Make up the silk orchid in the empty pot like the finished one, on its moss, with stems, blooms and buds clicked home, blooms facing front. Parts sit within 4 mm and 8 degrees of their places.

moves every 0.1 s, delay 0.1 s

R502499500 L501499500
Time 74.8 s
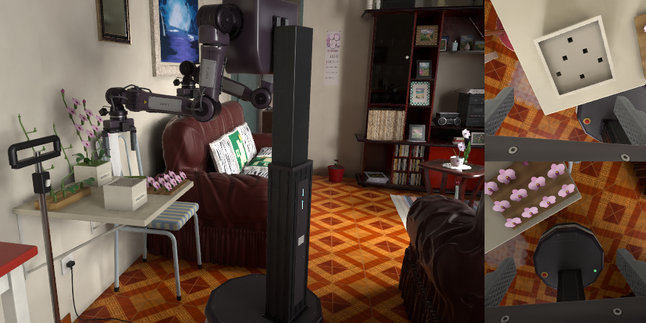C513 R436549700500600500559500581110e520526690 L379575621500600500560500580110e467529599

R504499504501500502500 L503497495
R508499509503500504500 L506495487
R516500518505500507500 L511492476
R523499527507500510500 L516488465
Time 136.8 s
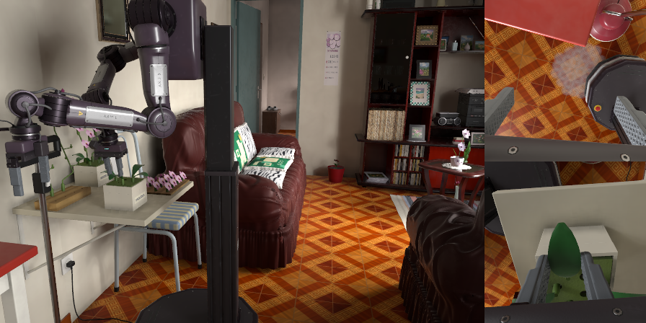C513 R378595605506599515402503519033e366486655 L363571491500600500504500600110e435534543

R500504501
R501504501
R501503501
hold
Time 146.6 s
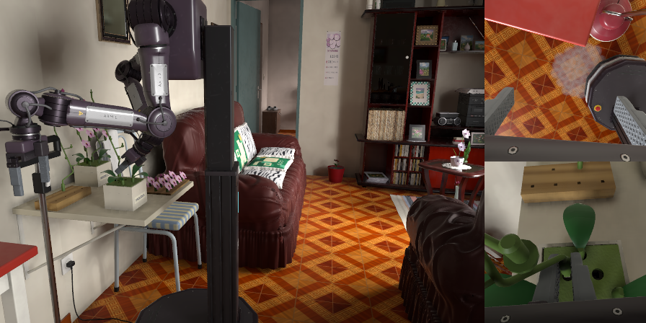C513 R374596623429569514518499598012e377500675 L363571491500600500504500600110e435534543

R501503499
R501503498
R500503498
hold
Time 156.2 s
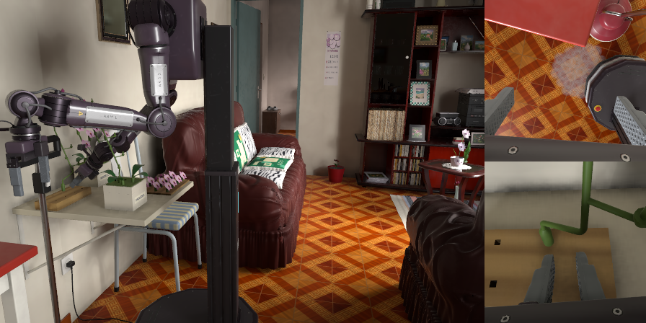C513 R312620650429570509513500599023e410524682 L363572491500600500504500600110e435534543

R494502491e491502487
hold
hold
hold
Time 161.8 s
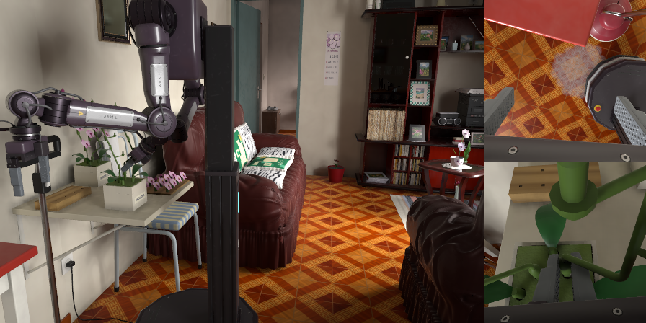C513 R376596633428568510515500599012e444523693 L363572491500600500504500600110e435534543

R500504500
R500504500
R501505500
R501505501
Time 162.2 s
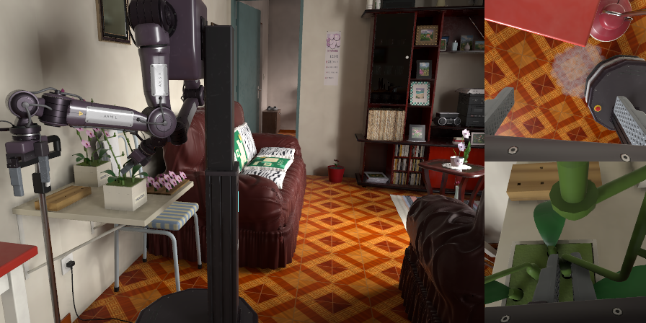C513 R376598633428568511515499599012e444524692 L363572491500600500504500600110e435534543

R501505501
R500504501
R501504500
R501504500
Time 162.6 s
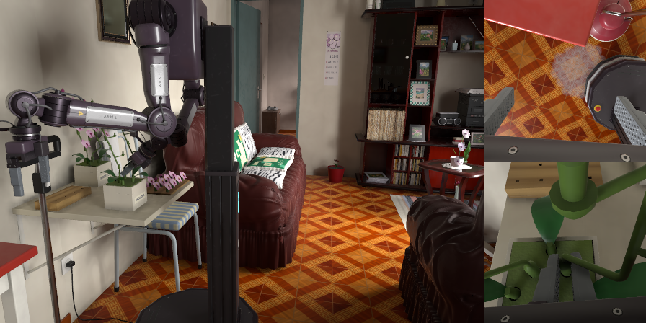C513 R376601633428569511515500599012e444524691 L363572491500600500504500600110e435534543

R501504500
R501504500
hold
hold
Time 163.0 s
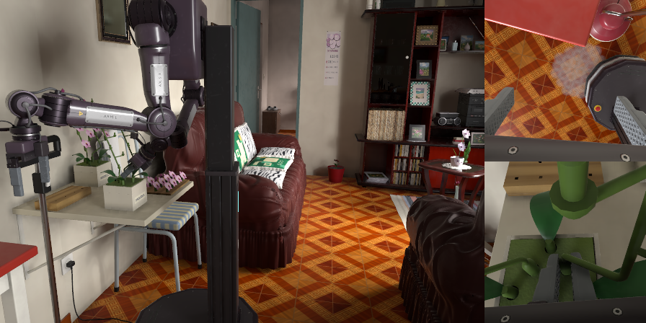C513 R376603633428568511514499599012e444524691 L363572491500600500504500600110e435534543

hold
R500503501
R500507501500500499500
R500509501
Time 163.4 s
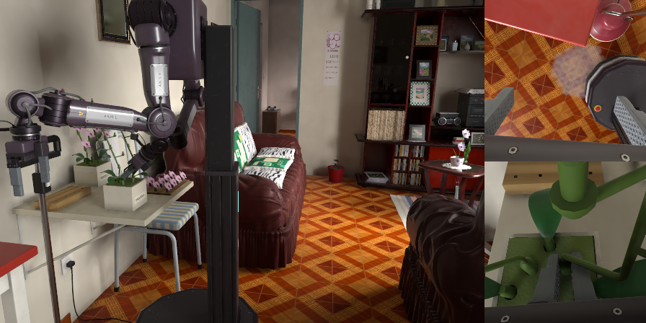C513 R376603633428569511515500599012e444524691 L363571491500600500504500600110e435534543

R499512501500500498500
R499515501
R498518501500500497500
hold
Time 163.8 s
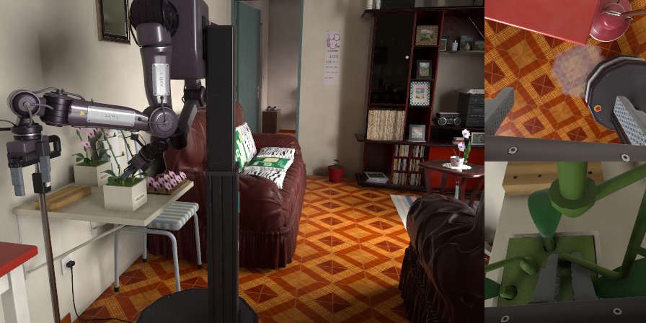C513 R376604633428568511516500599012e444525690 L364571491500600500504500600110e435534543

R498516501
R500507501500499498500
R501499501501499499500e498499503
R501497501501499500500
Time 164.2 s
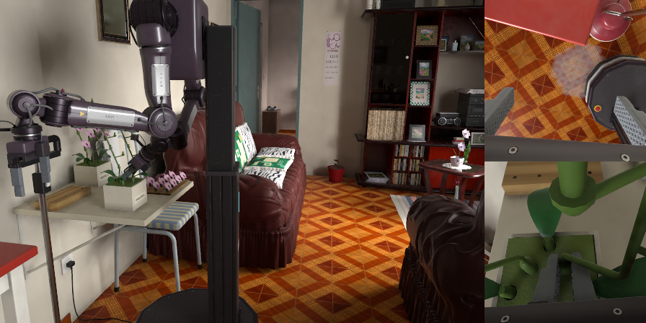C513 R376604633428568511515500599012e444525690 L363572491500600500503500600110e435534543

hold
hold
hold
hold
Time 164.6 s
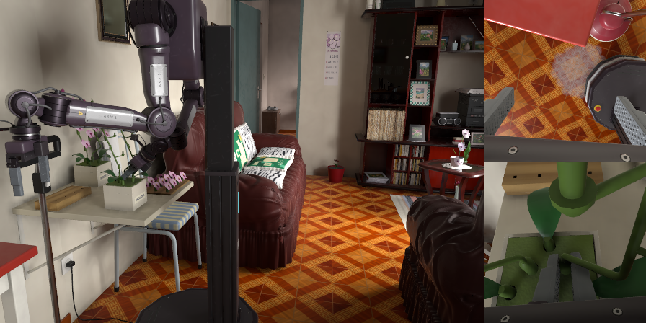C513 R376604633428568511515500599012e444525690 L363571491500600500504500600110e435534543

hold
R501500500500500500500
hold
hold
hold
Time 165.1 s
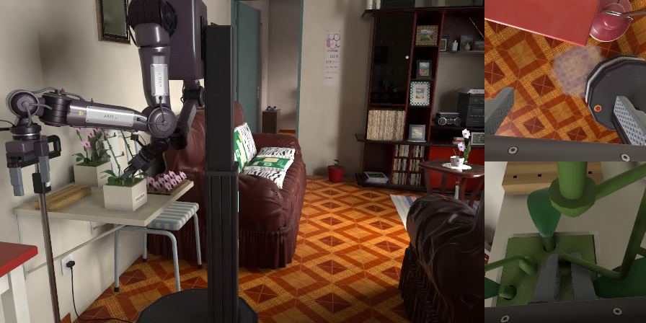C513 R376604633428568511515500599012e444525690 L363572491500600500504500600110e435534543

R501500500500500500510
R501500500500500500508
hold
hold
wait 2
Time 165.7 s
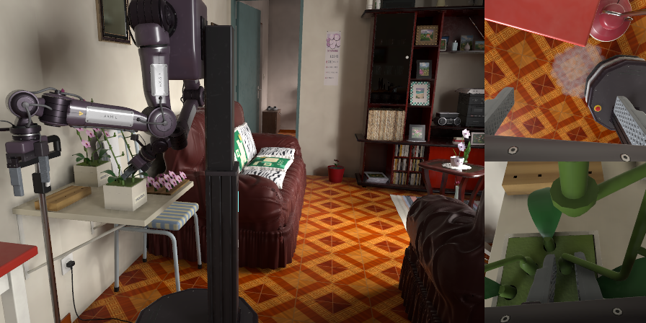C513 R376604633428568511515500599020e444525690 L363572491500600500504500600110e435534543

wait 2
R507493500
R513486499
R518482498
R523481498501499500532e516497502
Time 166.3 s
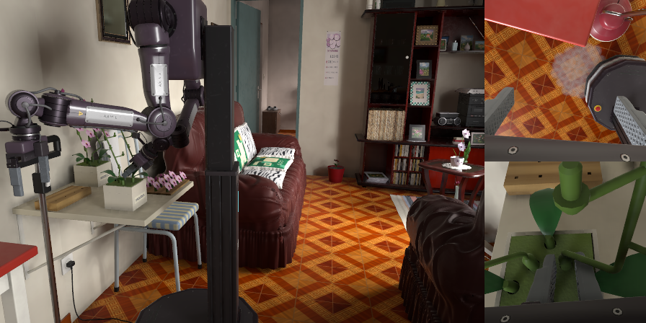C513 R379600632428568511515500599020e446524692 L363572491500600500504500600110e435534543

R531480502e531492503
R538479508e542485506
R536480519e542476513
R530482528e535471519
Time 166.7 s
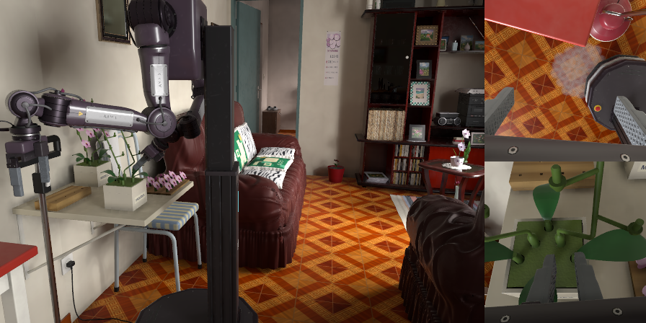C513 R394591634428569511514499599024e462517695 L363572491500600500504500600110e435534543

R521486525e525474516
R513491516e517481510
R507495508e509490504
hold
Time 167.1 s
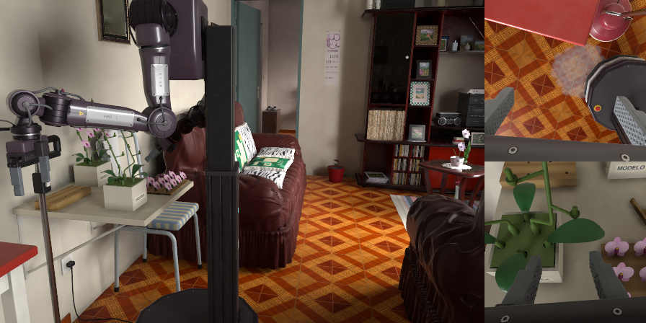C513 R402586644428569511514499599052e471508700 L363571491500600500504500600110e435534543

hold
hold
hold
hold
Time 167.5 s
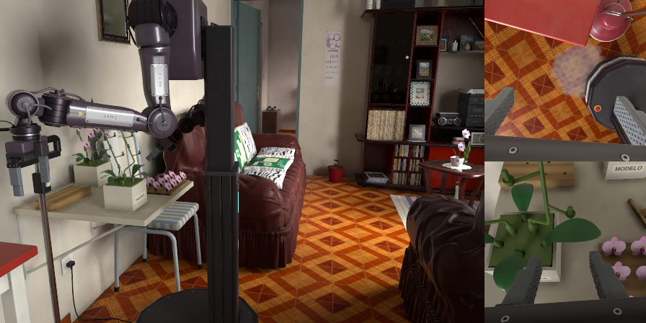C513 R402585644428568511514499599052e471508700 L363572491500600500504500600110e435534543

B498499501
B491497502
B481493503
B471490505
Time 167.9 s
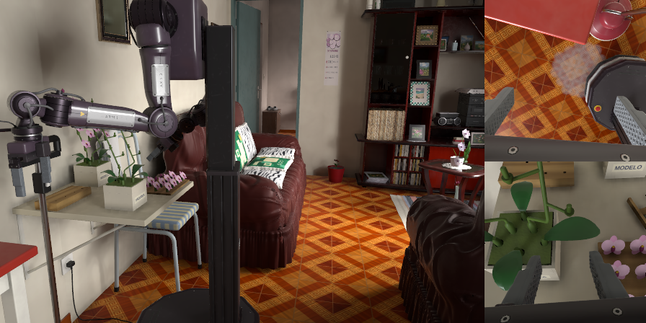C513 R404586644428569511514499599052e474508702 L366572491501600500503500600110e439534544

B462486507
B454483508
B448481509
B444480509
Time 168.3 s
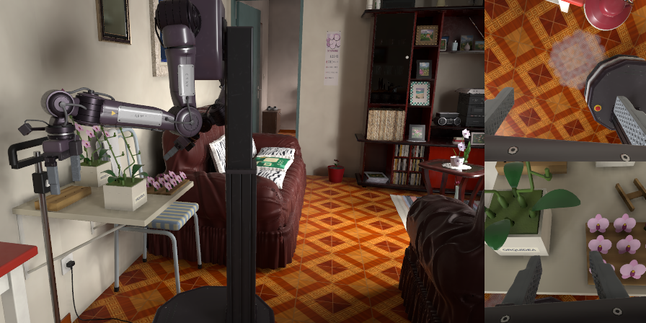C513 R425585650428568509511499599052e491508709 L390572496500600500501500600110e461534551

B440478510
B439477511
B439477511
B440478510
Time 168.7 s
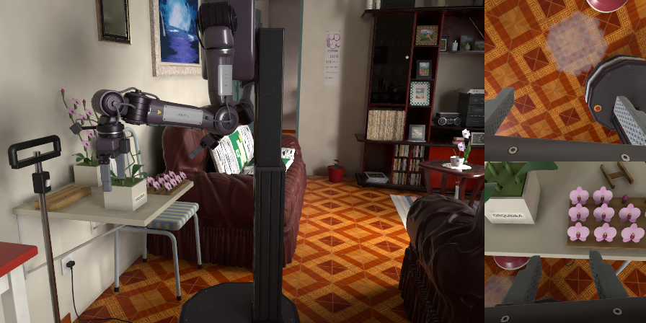C513 R450585658427568506508499600052e515508719 L421571504500600500497500600110e489534560

B442479510
B448481510
B454484508
B461486507
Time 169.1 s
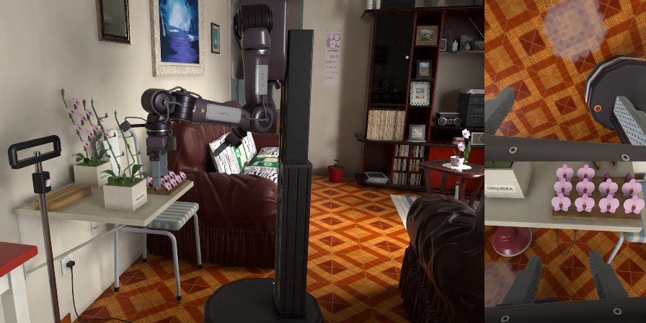C513 R473585667427568504505499600052e535508729 L448571511500600500494500600110e514534569

B470489505
B479492504
B488496502
hold
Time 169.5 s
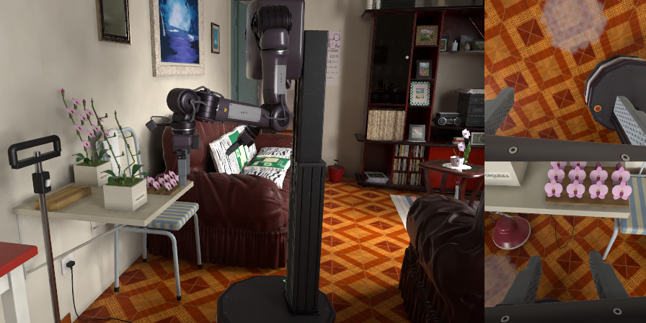C513 R482585670427568503504499600052e544508733 L459571515500600500493500600110e525534573

hold
hold
hold
hold
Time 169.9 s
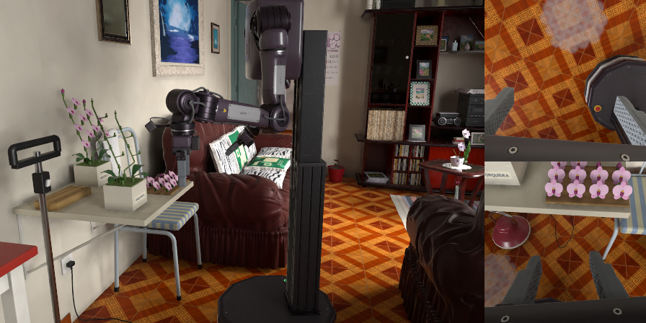C513 R481586670427569503504499600052e544508733 L458572514500600500493500600110e525534573

hold
R493502500
R482506498500501499500
R469510497500502497500
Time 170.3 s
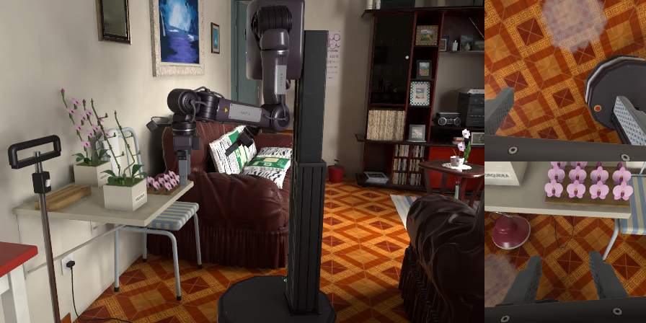C513 R478587670427569504505499600052e543510732 L459571514500600500493500600110e525534573

R461512496499503495500
R457512496499504494500
R456511496499504493500
R456511495499504492500
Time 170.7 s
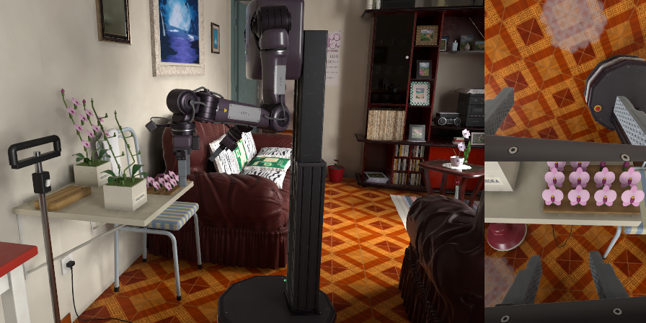C513 R459592668434575507510500599052e536517728 L458572514500600500493500600110e525534573

R457512495499505492500e476517485
R457513495498505492500
R456514496498504493500
R458517497499504493500
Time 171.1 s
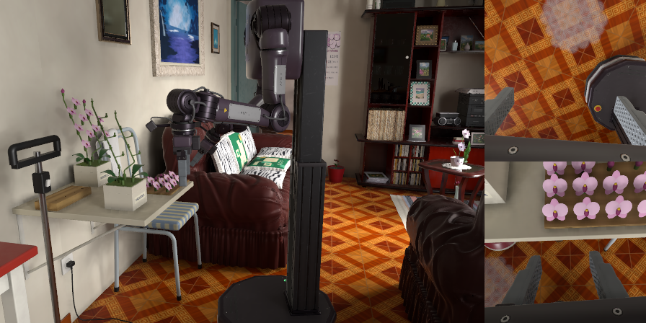C513 R439599665444582510517500599052e526524720 L458572514500600500493500600110e525534573

R460520498498504494500
R466523499498503496500
R473525501499501497500
R482521502
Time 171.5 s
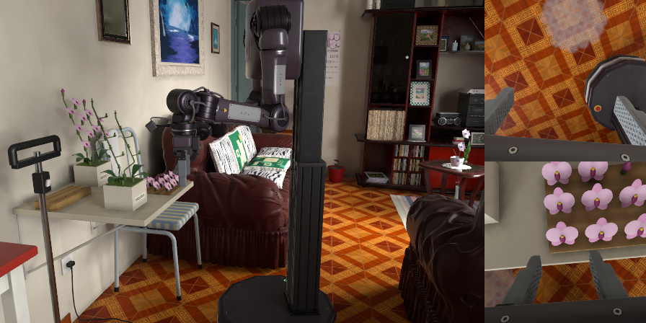C513 R423609665451586511522500598052e518530708 L458572514500600500493500600110e525534573

R490515502
R497507501
hold
R501500501
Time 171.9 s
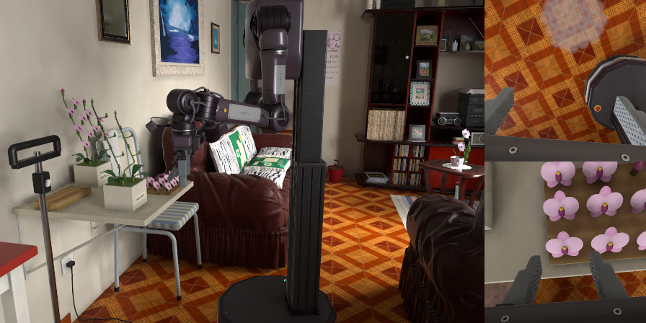C513 R420613665451586511521500598052e516531705 L458572514500600500493500600110e525534573

R501500501
hold
hold
Re495499505
Re488496514
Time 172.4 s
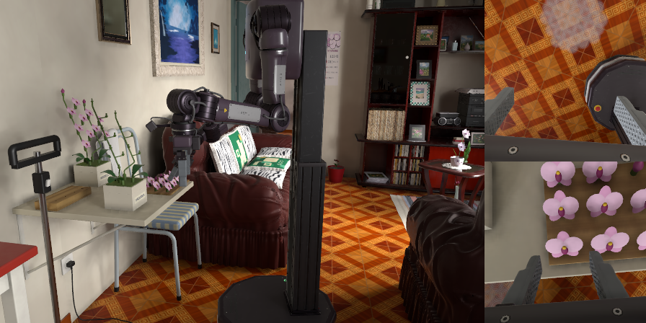C513 R420613665451586511521500598052e515531706 L458572514500600500493500600110e525534573

R500499501e483494518
Re481493518
Re482492516
hold
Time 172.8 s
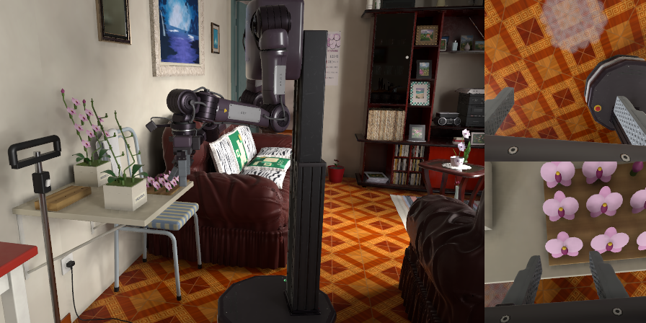C513 R420613665451586511521500598052e507528714 L458572514500600500493500600110e525534573

hold
hold
R495502501
R487506502
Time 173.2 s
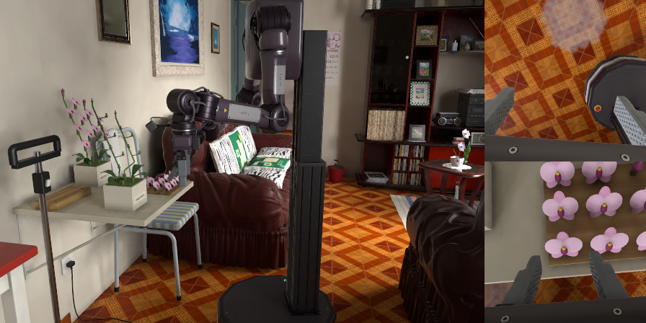C513 R420614665451586511521500598052e506528714 L458572514500600500493500600110e525534573

R485510502
R487514502
R493515501
R498513501
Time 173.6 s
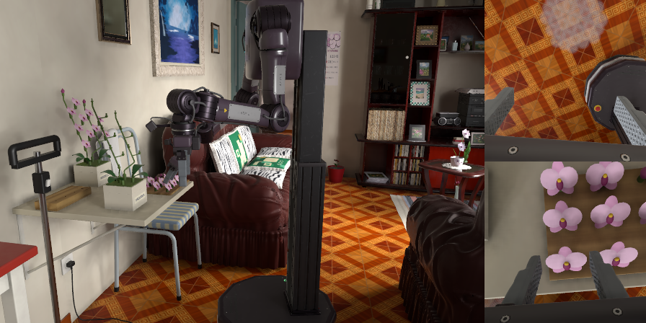C513 R413619666451587511521500598052e503529709 L458572514500600500493500600110e525534573

R501512501e494500495
R501510501
R501506501
R501502500
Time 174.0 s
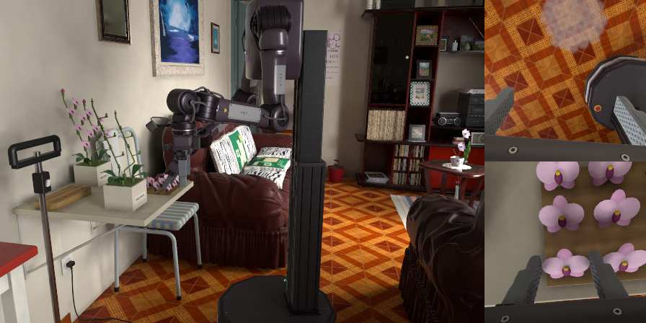C513 R413624666451586511521500598052e501529707 L458572514500600500493500600110e525534573

hold
R501499500500500499494
hold
hold
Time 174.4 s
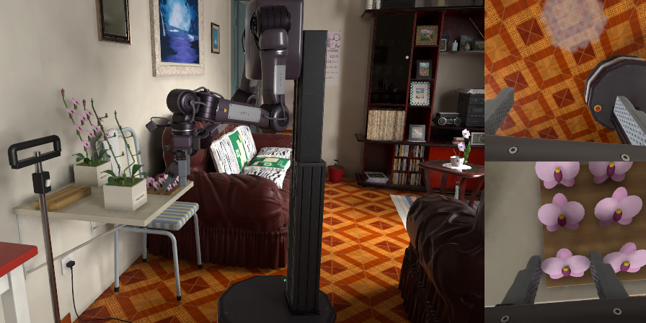C513 R413624666452587511521500598052e501529707 L458572514500600500493500600110e525534573

hold
hold
R501499501499500500494
hold
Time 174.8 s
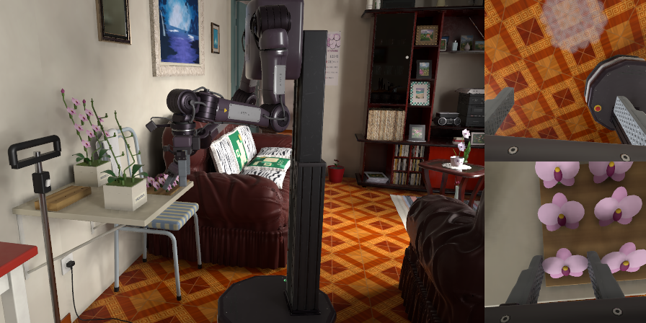C513 R413624666452587511521500598045e501529707 L458572514500600500493500600110e525534573

R501500501500500501494
hold
R501500500500500500494
hold
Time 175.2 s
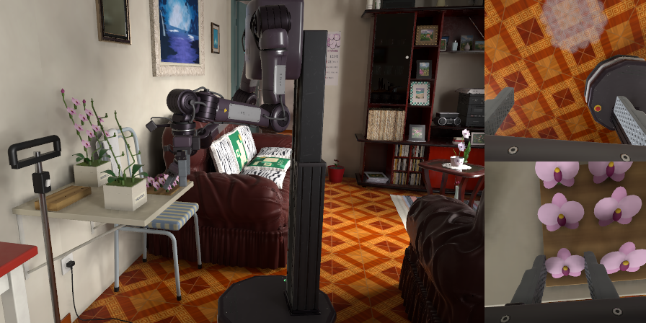C513 R413624666451587510521500598041e501529707 L458572514500600500493500600110e525534573

R500500500500500500494
hold
R501500500500499500504
R501500501500500500504
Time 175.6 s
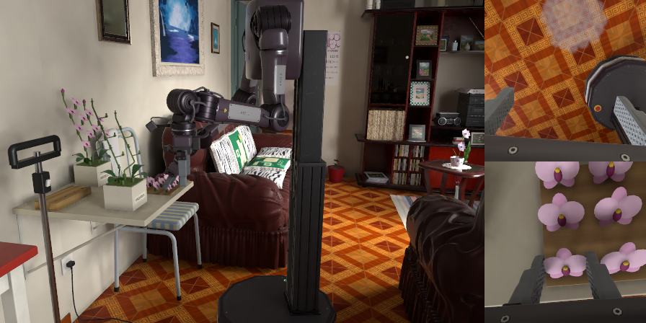C513 R413624666451587510521500598044e501529707 L458572514500600500493500600110e525534573

R501500501500500500504
R501500501500500500504
R501500501500500500504
R501500501500500500504
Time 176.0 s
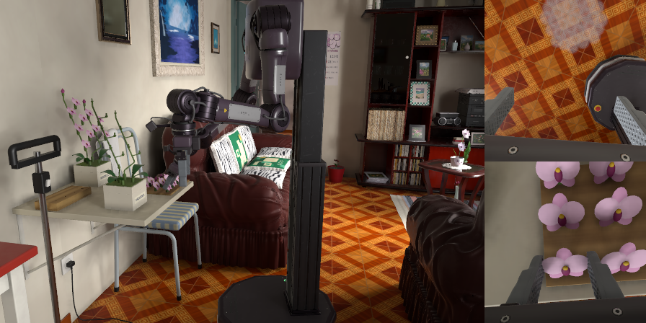C513 R413624666451587510521500598047e501529707 L458572514500600500493500600110e525534573

hold
R501500500500500500504
hold
R501498500
R500492500
R499483499
R497471493
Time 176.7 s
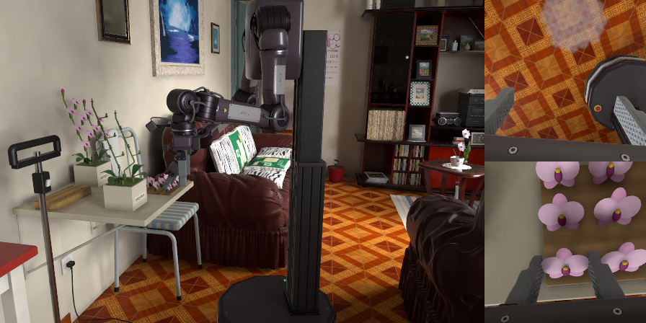C513 R413622666451587510521500598047e502529709 L458572514500600500493500600110e525534573

R493462486
R488459477
R485460469
R483462464
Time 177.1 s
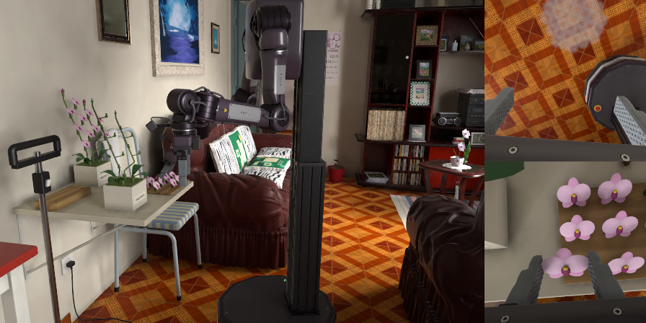C513 R409606658451587510521500598047e499529708 L458572514500600500493500600110e525534573

R482464463500501499500
R481466463
R481467462
R482468462
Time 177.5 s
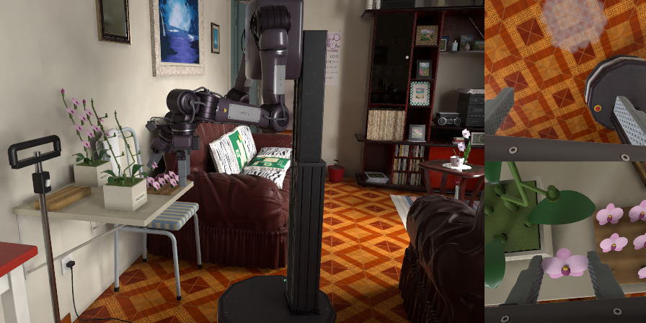C513 R400591642452587511522500598047e489528697 L458572514500600500493500600110e525534573

R481468461
R481471460500500500500
R480472459
R479475458
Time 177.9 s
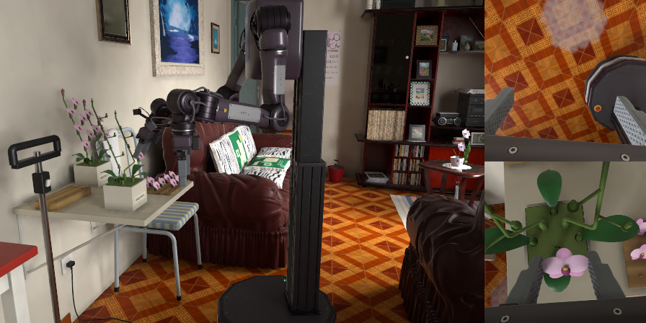C513 R392577624452587511522500598047e477524682 L458572514500600500493500600110e525534573

R480479458500500500500
R483490464
R488502473
R494512486
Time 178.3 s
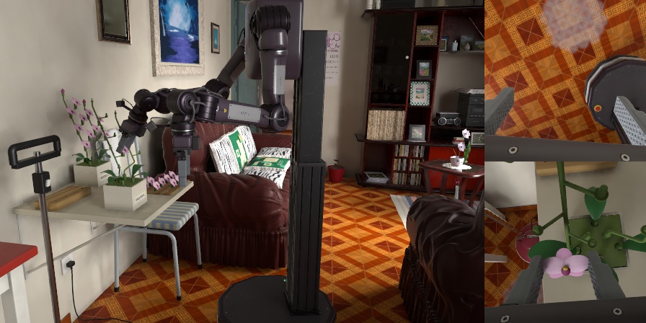C513 R383571606453587512522499598047e469516665 L458572514500600500493500600110e525534573

R499516497
R501510502
R501503502
hold
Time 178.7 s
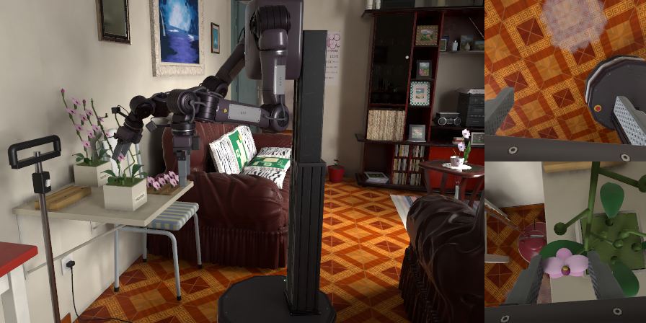C513 R382576604452587511522499598047e469515663 L458572514500600500493500600110e525534573

hold
hold
hold
hold
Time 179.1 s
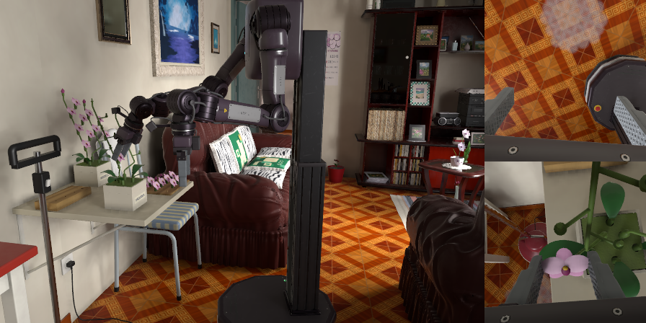C513 R381576604452587511522499598047e469515663 L458572514500600500493500600110e525534573

R501498502
hold
R501499502
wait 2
R502499500
R503499500
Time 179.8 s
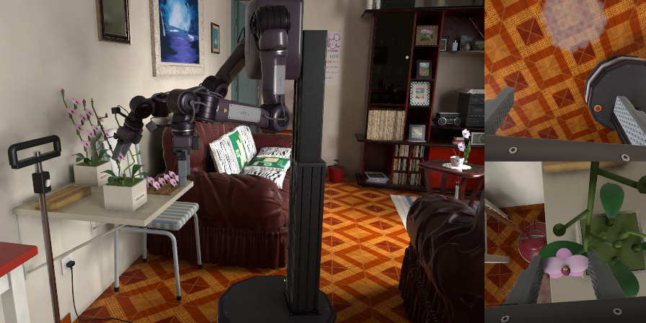C513 R381576604452587511522499598047e469515663 L458572514500600500493500600110e525534573

R503501501
R502503501
R501505501
R500504501
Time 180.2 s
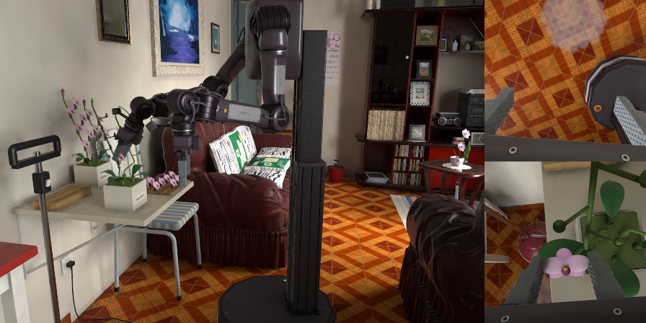C513 R382577604452587511522499598047e470515662 L458572514500600500493500600110e525534573

R501503502
hold
hold
hold
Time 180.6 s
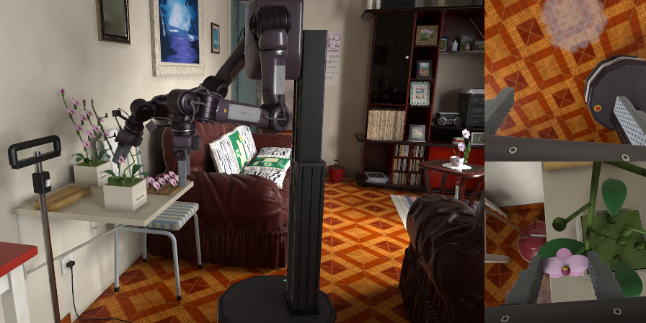C513 R382579604452587511522499598047e470515662 L458572514500600500493500600110e525534573

R501499501e495497502
Re493496503
hold
R501501501
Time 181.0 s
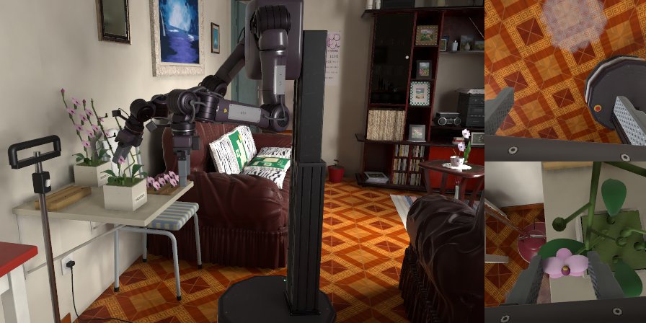C513 R382579604452587511522499598047e468514664 L458572514500600500493500600110e525534573

R501505501e496496498
R501508501
R500511502500499499500
R500514502500499498500
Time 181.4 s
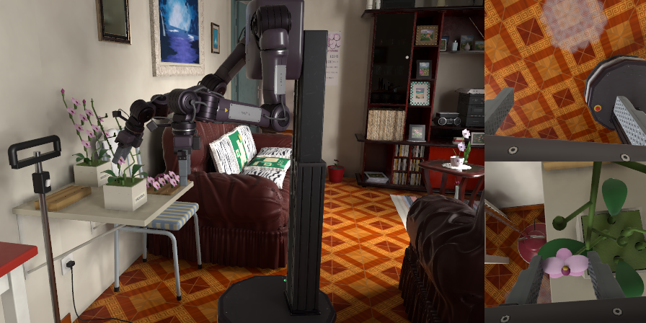C513 R382580604452587511522499598047e467513663 L459571514500600500493500600110e525534573

hold
R500509503
R501501503499500499500
R502497503499500500500
